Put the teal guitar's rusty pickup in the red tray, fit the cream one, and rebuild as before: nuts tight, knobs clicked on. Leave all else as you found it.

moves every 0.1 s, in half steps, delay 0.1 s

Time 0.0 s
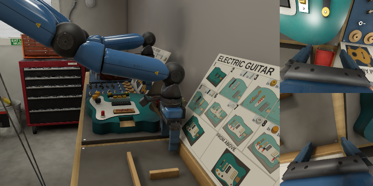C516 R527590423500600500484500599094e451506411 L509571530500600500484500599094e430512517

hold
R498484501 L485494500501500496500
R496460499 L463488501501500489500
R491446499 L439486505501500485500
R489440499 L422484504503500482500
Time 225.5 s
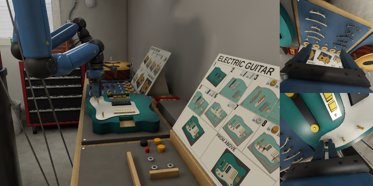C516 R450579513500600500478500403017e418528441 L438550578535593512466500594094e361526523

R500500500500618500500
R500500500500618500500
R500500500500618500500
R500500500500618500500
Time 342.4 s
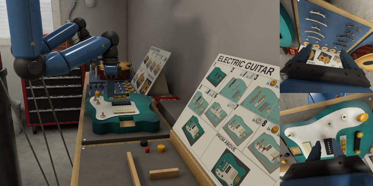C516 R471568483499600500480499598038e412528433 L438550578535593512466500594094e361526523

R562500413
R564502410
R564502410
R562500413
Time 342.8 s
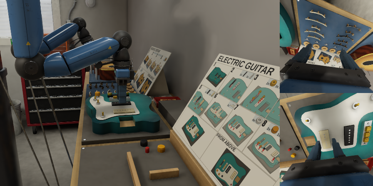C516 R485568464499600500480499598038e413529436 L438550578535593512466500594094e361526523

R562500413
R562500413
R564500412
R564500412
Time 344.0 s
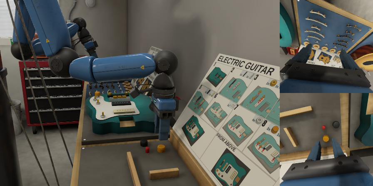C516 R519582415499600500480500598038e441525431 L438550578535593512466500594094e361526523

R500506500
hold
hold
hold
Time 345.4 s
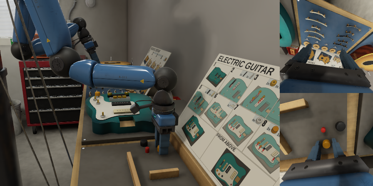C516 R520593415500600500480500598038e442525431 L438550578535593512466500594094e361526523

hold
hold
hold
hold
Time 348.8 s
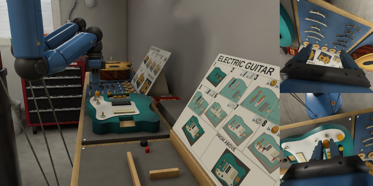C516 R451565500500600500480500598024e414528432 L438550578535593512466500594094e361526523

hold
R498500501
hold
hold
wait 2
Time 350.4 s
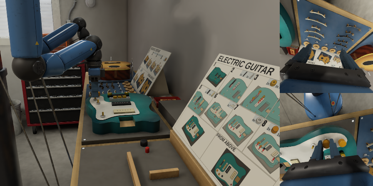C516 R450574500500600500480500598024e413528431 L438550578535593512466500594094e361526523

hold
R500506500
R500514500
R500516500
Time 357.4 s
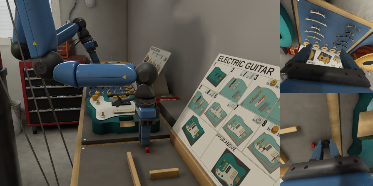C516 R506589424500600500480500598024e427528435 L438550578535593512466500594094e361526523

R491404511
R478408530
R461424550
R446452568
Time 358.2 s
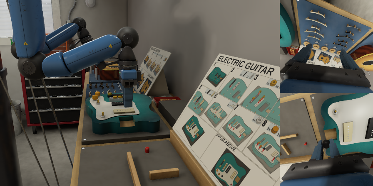C516 R489565446500600499480501598024e414529436 L438550578535593512466500594094e361526523

R433502587
R433500587
R433500587
R433502585
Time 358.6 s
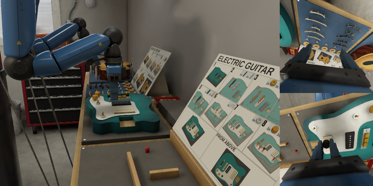C516 R474565465500600499480501598024e405528432 L438550578535593512466500594094e361526523

R433502587
R436502582
R443500571
R461500548
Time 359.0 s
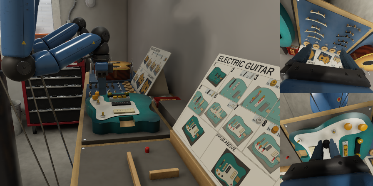C516 R460565482500600499480501598024e406528427 L438550578535593512466500594094e361526523

R479502528
R492502513
hold
hold
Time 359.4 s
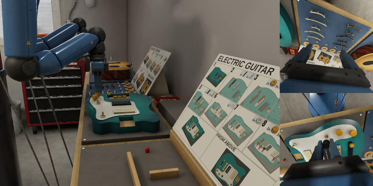C516 R456565488500600500480500598024e409528427 L438550578535593512466500594094e361526523

hold
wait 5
R498524501
R496546499
R497538499
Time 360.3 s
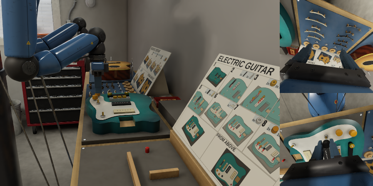C516 R456567488500600500480500598024e408528427 L438550578535593512466500594094e361526523

R499522498
R499514498
R500512500
hold
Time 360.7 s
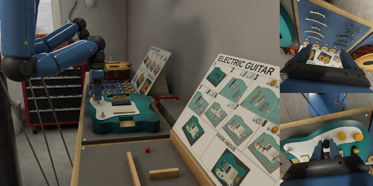C516 R456574488500600500480500598024e407528425 L438550578535593512466500594094e361526523

hold
R500500500
hold
hold
R500506500
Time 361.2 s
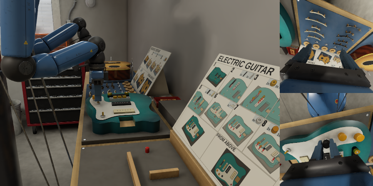C516 R456575488500600500480500598024e407527425 L438550578535593512466500594094e361526523

R500514500
R500518500
R500514500
R500514500
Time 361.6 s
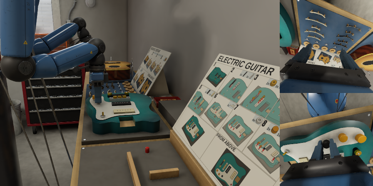C516 R456576488500600500480500598024e407527425 L438550578535593512466500594094e361525523

hold
R500508500
R500504500
hold
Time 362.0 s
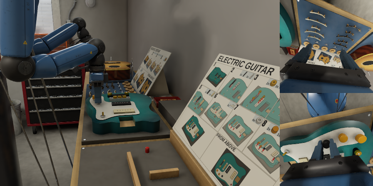C516 R456577488500600500480500598024e407527425 L438550578535593512466500594094e361525523

hold
hold
R500500500
hold
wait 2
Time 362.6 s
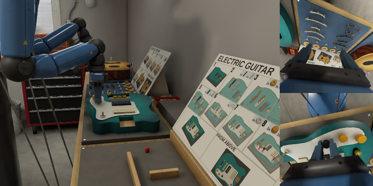C516 R456577488500600500480500598024e407527425 L438550578535593512466500594094e361526523

hold
hold
hold
hold
R500500500500500500511
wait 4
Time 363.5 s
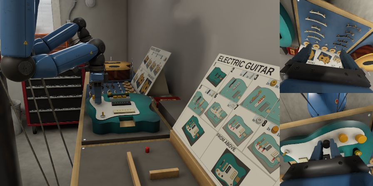C516 R456577488500600500480500598034e407527425 L438550578535593512466500594094e361526523

hold
R500494500
R500476500
R503462497500500500490
R515464481
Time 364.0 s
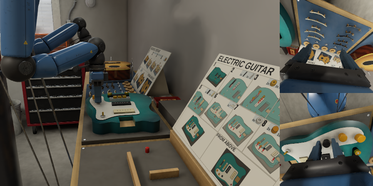C516 R456574488500600500480500598035e407527425 L438550578535593512466500594094e361526523

R529476459
R543488438
R555494422
R559498416
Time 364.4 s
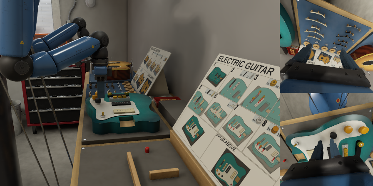C516 R462569480499600500480499598025e405527426 L438550578535593512466500594094e361526523

R559500414
R559500416
R559500416
R559500416
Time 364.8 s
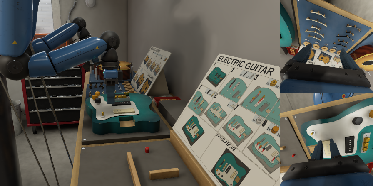C516 R474568461499600501480499598025e403527431 L438550578535593512466500594094e361526523

R559500416
R561500415
R560500413
R559500416
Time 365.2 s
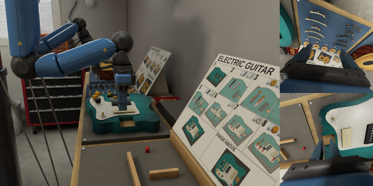C516 R487568443499600501480499598025e410528436 L438550578535593512466500594094e361526523

R559504416
R558514418
R555526422
R546546435
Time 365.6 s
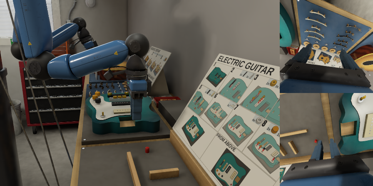C516 R500570424499600501480499598025e423528436 L438550578535593512466500594094e361526523

R537558450
R521554472
R509542489
R501524497
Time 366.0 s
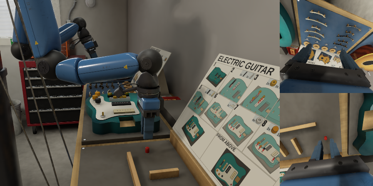C516 R508581413499600500480499598025e431527433 L438550578535593512466500594094e361526523

R500508500499500498500
hold
R500502500
hold
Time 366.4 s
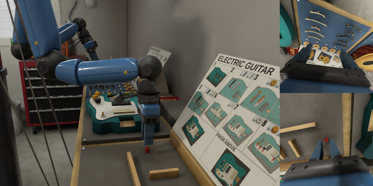C516 R508584413500600500480500598025e431527433 L438550578535593512466500594094e361526523

hold
hold
R500518500
R500534500
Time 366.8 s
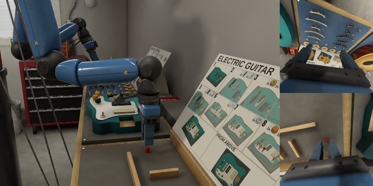C516 R508585413500600500480500598025e431527433 L438550578535593512466500594094e361526523

R500538500
R502532499
R500518500
R500506500
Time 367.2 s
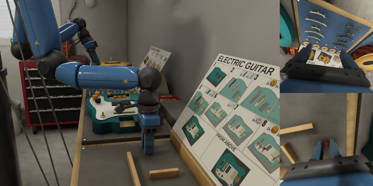C516 R508593413500600500480500598025e431527433 L438550578535593512466500594094e361526523

hold
R500498500500500500482
hold
hold
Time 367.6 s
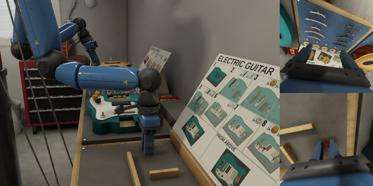C516 R508593413500600500480500598025e431527433 L438550578535593512466500594094e361526523

R500500500
hold
hold
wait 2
R500476500
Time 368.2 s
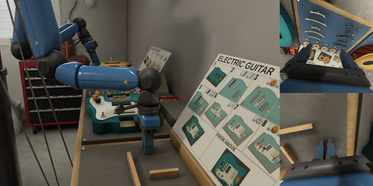C516 R508593413500600500480500598012e431527433 L438550578535593512466500594094e361526523

R500448500
R497422503
R490408509
R476410522
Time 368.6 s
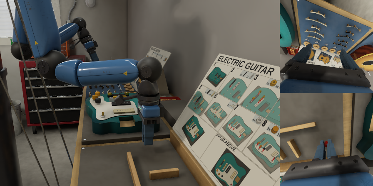C516 R508582413500600500480500598012e430527433 L438550578535593512466500594094e361526523

R458424539
R440450555
R428474565
R423490569
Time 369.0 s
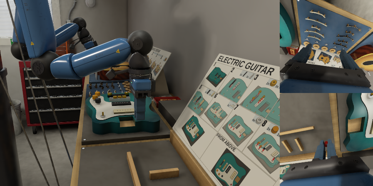C516 R500566421500600500480501598012e423528435 L438550578535593512466500594094e361526523

R424498571
R424502571
R424502571
R425502568
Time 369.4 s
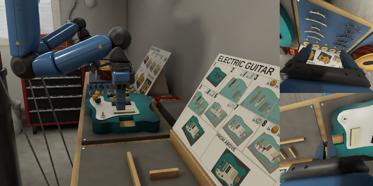C516 R483565436500600499480501598012e406528437 L438550578535593512466500594094e361526523

R432500562
R451500545
R473502526
R487502513
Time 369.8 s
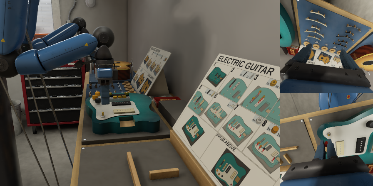C516 R469565449500600499480501598012e394526431 L438550578535593512466500594094e361526523

hold
hold
R498500501
hold
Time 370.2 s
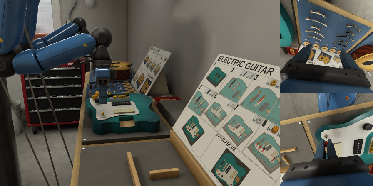C516 R468565450500600500480500598012e393525430 L438550578535593512466500594094e361526523

hold
hold
hold
hold
R499526498
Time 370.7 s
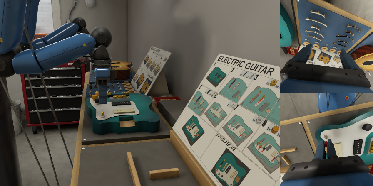C516 R467565451500600500480500598012e392525430 L438550578535593512466500594094e361526523

R497548499
R497540499
R499520498
R500512500
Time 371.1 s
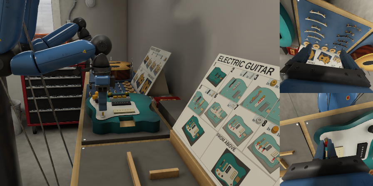C516 R467572450500600500480500598012e391525430 L438550578535593512466500594094e361526523

R500512500
R500508500
hold
hold
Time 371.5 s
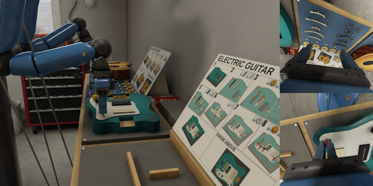C516 R467574450500600500480500598012e390525430 L438550578535593512466500594094e361526523

R500508500
R500514500
R500518500
R500518500
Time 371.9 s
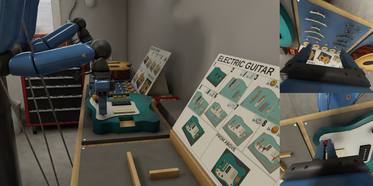C516 R467576450500600500480500598012e390525430 L438550578535593512466500594094e361525523

R500516500
hold
R500506500
R500502500
hold
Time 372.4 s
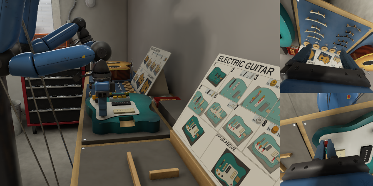C516 R467577450500600500480500598012e390525430 L438550578535593512466500594094e361525523

hold
R500502500500500500511
hold
hold
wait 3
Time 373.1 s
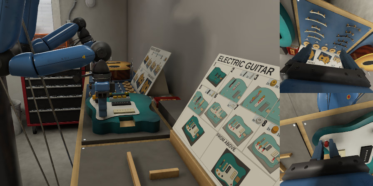C516 R467577450500600500480500598023e390525430 L438550578535593512466500594094e361526523

R500486500
R500464500
R490446507501500496540
R472436524501500491540
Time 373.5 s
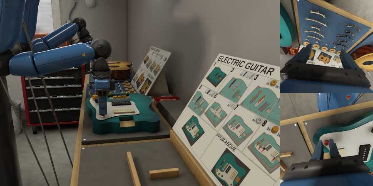C516 R467574450500600500480500598023e390525430 L438550578535593512466500594094e361526523

R453444536502500487540
R439464545502500487540
R436478548503500489540
R449486537504500492539
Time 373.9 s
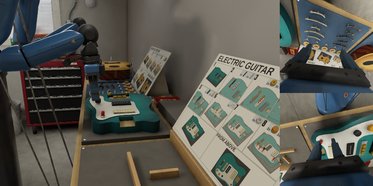C516 R458562458509600501480501598042e384521419 L438550578535593512466500594094e361526523

R466492524503500495500
R484498516
R494500508
hold
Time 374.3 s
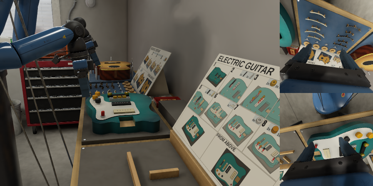C516 R450560463514599502480501598081e386518407 L438550578535593512466500594094e361526523

hold
hold
hold
hold
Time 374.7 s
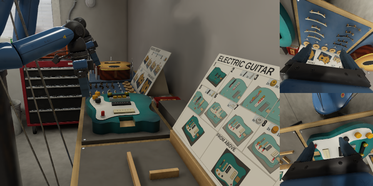C516 R449560464513599502480500598081e387518407 L438550578535593512466500594094e361526523

hold
hold
hold
hold
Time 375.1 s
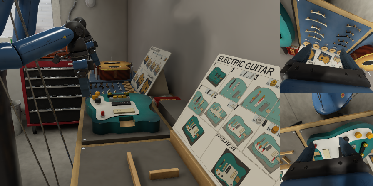C516 R449560464513599502480500598081e387518407 L438550578535593512466500594094e361526523

hold
hold
hold
hold
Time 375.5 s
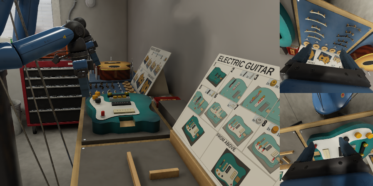C516 R449560464513599502480500598081e387518407 L438550578535593512466500594094e361526523

hold
hold
hold
hold
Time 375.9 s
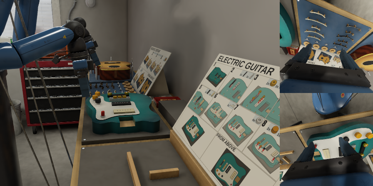C516 R449560464513599502480500598081e387518407 L438550578535593512466500594094e361526523

done
